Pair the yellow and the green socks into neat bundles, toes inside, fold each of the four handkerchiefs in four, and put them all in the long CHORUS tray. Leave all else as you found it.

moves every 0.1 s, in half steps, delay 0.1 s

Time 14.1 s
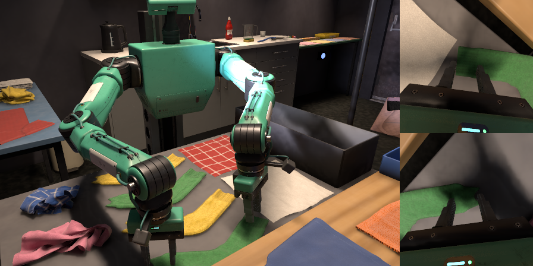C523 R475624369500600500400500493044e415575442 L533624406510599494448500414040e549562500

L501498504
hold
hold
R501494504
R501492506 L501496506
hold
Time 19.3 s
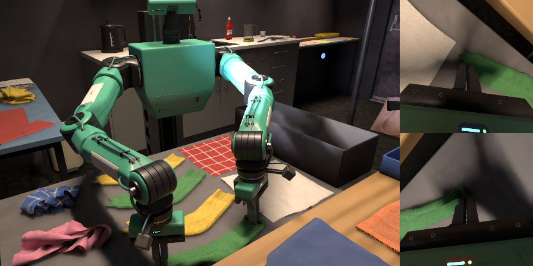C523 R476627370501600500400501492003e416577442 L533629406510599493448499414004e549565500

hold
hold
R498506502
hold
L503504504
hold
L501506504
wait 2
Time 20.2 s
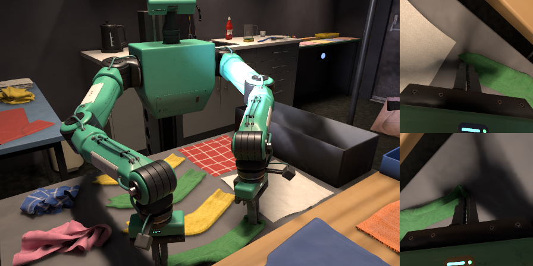C523 R476627370501600500400500493003e416577442 L533629406510599493448499414004e549565500

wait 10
L503504506
hold
L501506504
R496504503 L501506504
hold
R498506502
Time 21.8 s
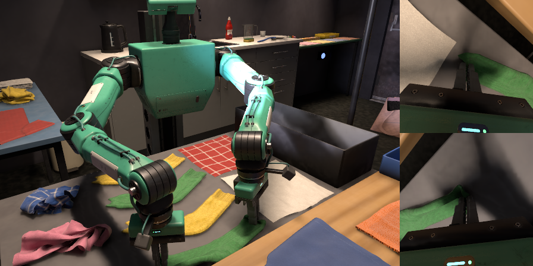C523 R476627370501600500400500492003e416577442 L533629406510599493448499414004e549565500

hold
L501504504
hold
L501506504
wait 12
R499490504 L498490502
R501474506 L496474503
R501454508 L491454504502500498500
R502438514500502500500 L487438508
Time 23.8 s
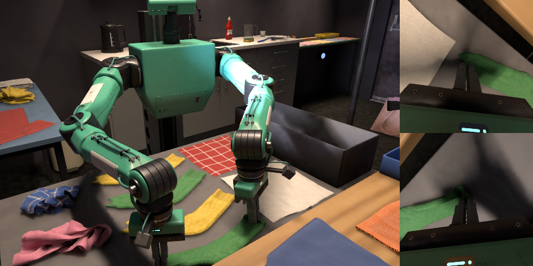C523 R476624370500600500400500493003e415575442 L533626405510599494448500414004e549563500

R501432516 L484432513
R497436519 L484436515
R494440521 L479440520502500502500
R487442529 L474442527503500504500
R480446538 L474446535503500506500e521474506
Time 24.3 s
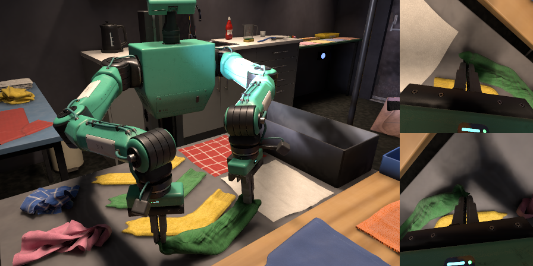C523 R475610374500600500400500494003e412571441 L529612408511599494448501414004e551556500

R475452543 L473454541503500506500e526474510
R474462547502500502500e458494503 L469462544503500506500
R470470550e456494504 L466472547503500506500
R467476553e443484508 L464478551503500506500
R465488557e439490511 L463490555
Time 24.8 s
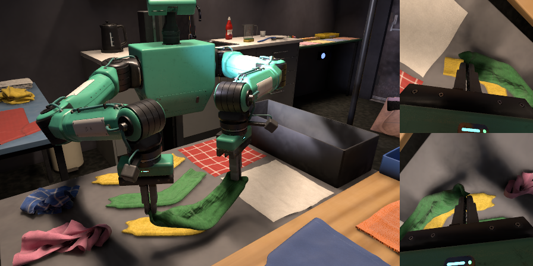C523 R469599384500600500400500494003e400569442 L521601417506600497448500414004e559550503

R465496557e443498512 L463496555503500504500
R465500557e448504513 L461500556505500505500
R463500557e440492517 L463502555
R463500557e440488519 L461502556503500504500
R467500553e452494517 L467500553
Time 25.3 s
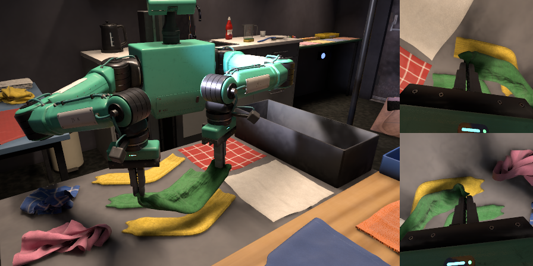C523 R460598398499600500400499494003e383567446 L511600431503600499448501414004e566550506

R473502545 L472502546503500504500
R480502534 L480504534
R486500523 L486502523
R492500514 L494498513
hold
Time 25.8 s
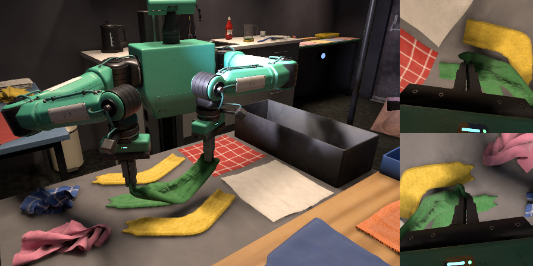C523 R453599408500600500400500494003e373566449 L504601441501600501448501414004e569551507

hold
L500498502
hold
hold
hold
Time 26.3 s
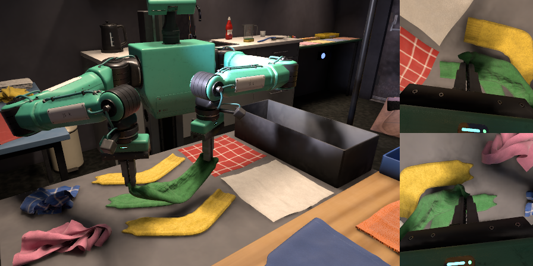C523 R453599409499600500400499494003e373566450 L504601442501600501448501414004e569551507

hold
hold
R495500509 L495502509
R491504516 L491506518
R484508525 L484510527
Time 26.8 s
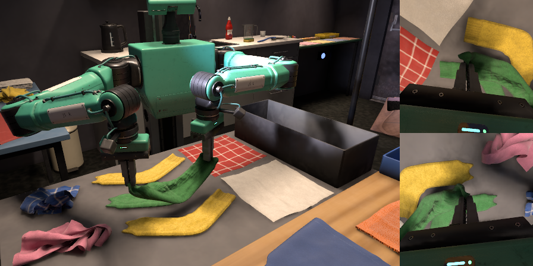C523 R453599409499600500400499494003e372566450 L504601442501600501448501414004e569552507

R481512530 L481514530
R479514532 L479516532498500502500
R479516532 L479518532
R481518532500498498500 L481518532
R483520531 L481522530
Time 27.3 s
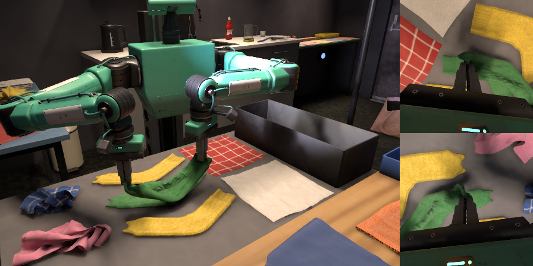C523 R447603417500600500400500494003e364568455 L498606450500600500448500414004e571555508

R483524529 L483524529
R484526527 L483526527
R484528525 L486528525
R484528525 L486530523
R486530523 L487532521
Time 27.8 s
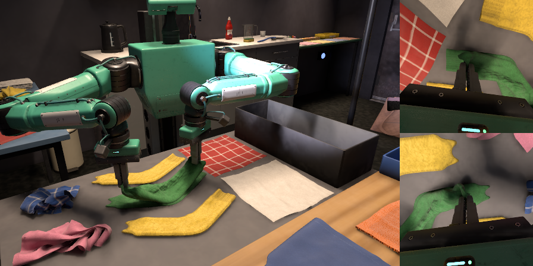C523 R443610423500600500400500493003e359569458 L494612456500600500448500414004e571559508

R487532521 L487534521
R491534516 L491534518
R491534516 L493534516
R492532512 L494532513
R494528511 L496530511
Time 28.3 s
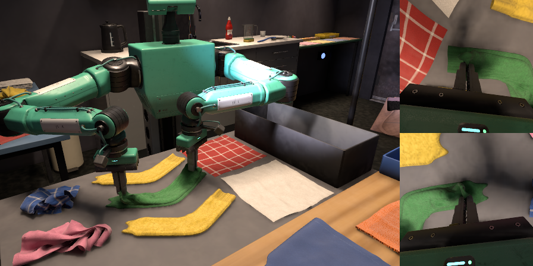C523 R440619427500600500400500493003e354571462 L491621460500600500448500414004e571564508

R497522509 L497522509
R499514506e500500500 L499514506
R498506502e502494498 L499506504
Re504496497
R500498502
